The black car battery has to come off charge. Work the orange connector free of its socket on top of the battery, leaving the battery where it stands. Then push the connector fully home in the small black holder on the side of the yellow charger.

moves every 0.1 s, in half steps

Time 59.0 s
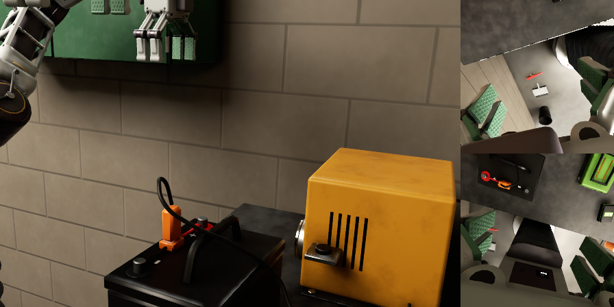C514 R456493380500600500458499409112e373459325 L468511479499600500458500409112e385482529

R496498498 L496496498500500500460
R488498479 L496504484500492498460e515506505
R473498448 L500514458497478494460e523508506
R462496423 L501522432497466492470e517490492
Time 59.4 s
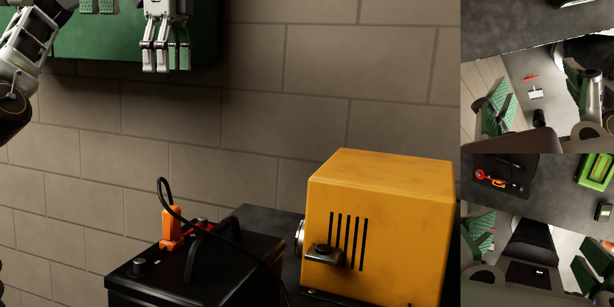C514 R452493373500600499458499409112e370459321 L469514474502600499468499405071e387482530

R457496414 L500526418499458490500e512470477
R455496410 L499532410499454490500e522474478
R455498412 L501534407497452488500e528472473
R458498418 L503536409497452488500e539472470
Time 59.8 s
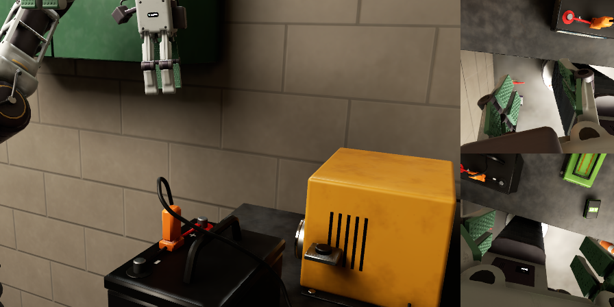C514 R445493356500600500458500409112e359460307 L470520457508600501498501400070e391476524

R460498424 L505536409499452488500e555474468
R465498433 L503536409501452488500e567476463
R472498444 L503534409501452488500e559464446
R478496458 L501532409501452488500e552456431
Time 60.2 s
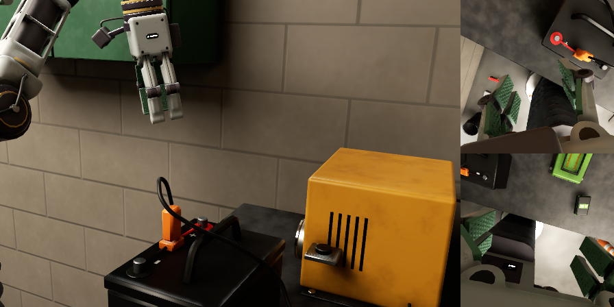C514 R438493342500600500458500409112e351462298 L471528438516599507534501406070e403469515

R486496477 L501534411503454490500e554456418
R491498493 L502534413503456490500e564464415
L503532423503460492500e565476421
L504530435503464494500e564488431
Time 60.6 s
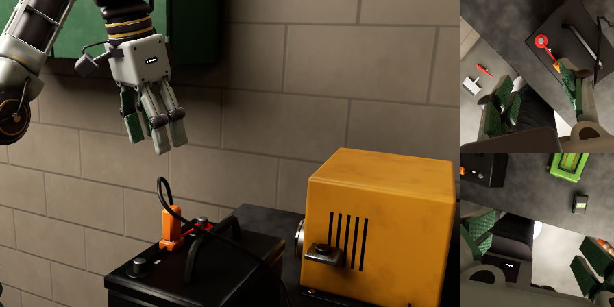C514 R436493339500600499458499409112e349463296 L472536418519597518565501424070e415461498

L503528443503468494500e575506444
L503526447501470494500e584520454
L503526451502472496500e586530457
L505528453504474496500e586538455
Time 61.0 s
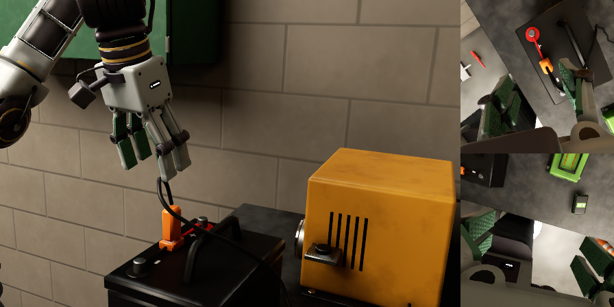C514 R436493339500600499458499409112e349463296 L474542407518595525581500441070e431464487

L506526455504474496500e584546456
L504526457504474498500e582552456
L503520466502480498500e567548465
L500510484502490498500e536528480
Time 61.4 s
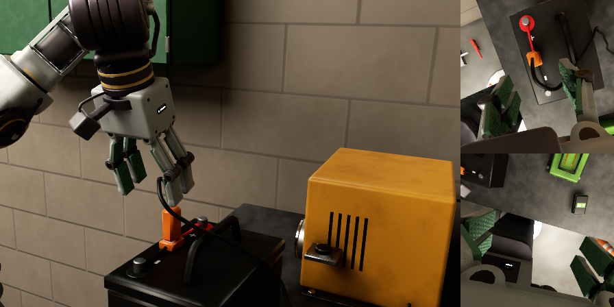C514 R437493339499600499458499409112e349463296 L475548399515594531589500455070e447474478

hold
hold
hold
hold
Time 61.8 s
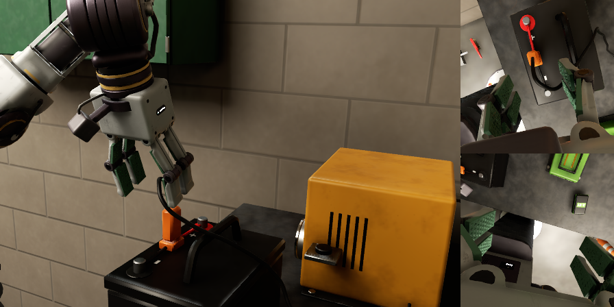C514 R436493339500600499458499409112e349463296 L475548399515594531589500455070e448475478

R500498498
R498496498 L498496498
hold
hold
